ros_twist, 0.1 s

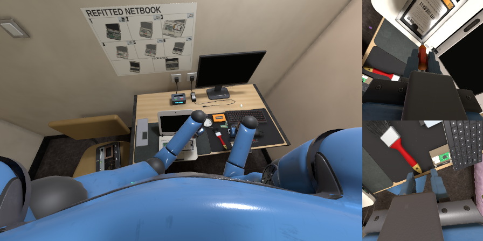R 358 -364 855, -1 1 -100, -18 -98 -1, 32. L 409 -116 863, 0 1 -100, 84 54 0, 20. Base. Head -5 60. Camera 97 -6 1614, 49 -4 -87, -8 -100 0

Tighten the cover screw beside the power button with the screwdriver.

right_twist: {linear: {x: 0.000, y: 0.000, z: 0.000}, angular: {x: 0.00, y: 0.00, z: 0.00}}
right_gripper: {position: 0.032}
left_twist: {linear: {x: 0.002, y: 0.000, z: -0.017}, angular: {x: 0.00, y: 0.00, z: 0.00}}
left_gripper: {position: 0.000}
cmd_vel: {linear: {x: 0.000, y: 0.000}, angular: {z: 0.00}}
head: {pan: 0.00, tilt: 0.00}
